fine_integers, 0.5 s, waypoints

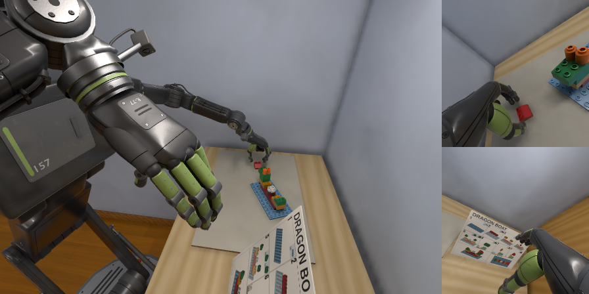R 463 -58 438, 0 0 -100, 100 0 0, 96, tips 15 -12 123, 21 106 124, 4 106 125, -13 107 122, -28 104 102. L 422 590 51, 1 -1 -100, -88 -48 0, 45, tips 15 -17 124, 24 -76 126, 6 -76 126, -10 -40 66, -22 -39 59. Base. Camera 611 -230 648, -35 77 -54, 91 41 -1
46322,-5840,43802,-22209,-22200,48,9600,1494,-1203,12307,2111,10564,12424,395,10632,12533,-1255,10667,12163,-2815,10435,10223,42198,59036,5142,26931,-16004,177,4453,1482,-1679,12436,2362,-7616,12569,630,-7648,12565,-1027,-3999,6601,-2162,-3934,5947,0,0,0

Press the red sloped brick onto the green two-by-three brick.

46384,-5791,43768,-22209,-22200,31,9600,1492,-1200,12307,2112,10562,12425,393,10631,12533,-1256,10666,12164,-2816,10434,10224,42285,58956,2420,26930,-16001,180,4440,1397,-1693,12421,2358,-7599,12567,629,-7643,12569,-1033,-3988,6552,-2091,-3946,5900,6,-10,-1
